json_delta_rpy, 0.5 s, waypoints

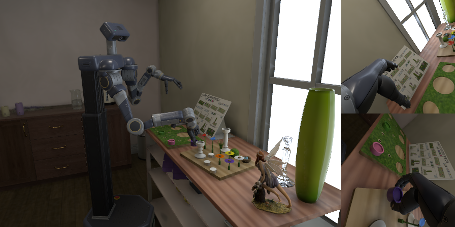R 557 -117 76, 29 3 -96, -10 99 0, 42, tips 15 18 124, 24 75 125, 7 75 125, -10 40 59, -21 39 53. L 401 300 334, 34 -4 -94, -93 11 -34, 96, tips 15 12 123, 21 -106 124, 4 -106 125, -13 -107 122, -28 -104 102. Base. Camera 543 -1574 638, -9 96 -25, 100 9 -2

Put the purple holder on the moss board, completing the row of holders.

{"right": {"position": {"x": -17.8, "y": 111.8, "z": 5.2}, "rotation": {"roll": -0.3, "pitch": 0.6, "yaw": 0.1}, "grip": 0.29, "thumb": {"thumb_x": 0.6, "thumb_y": 13.2, "thumb_z": -2.2}, "index": {"index_x": -1.0, "index_y": -7.8, "index_z": -1.1}, "middle": {"middle_x": -0.1, "middle_y": -7.0, "middle_z": -1.9}, "ring": {"ring_x": 0.0, "ring_y": 1.6, "ring_z": -2.8}, "little": {"little_x": 0.2, "little_y": 0.7, "little_z": -0.8}}, "left": {"position": {"x": 0.1, "y": 0.4, "z": -0.2}, "rotation": {"roll": -0.3, "pitch": 0.2, "yaw": 0.0}}, "base": {"forward": 0.5, "left": -0.2, "turn_left": 0.0}}
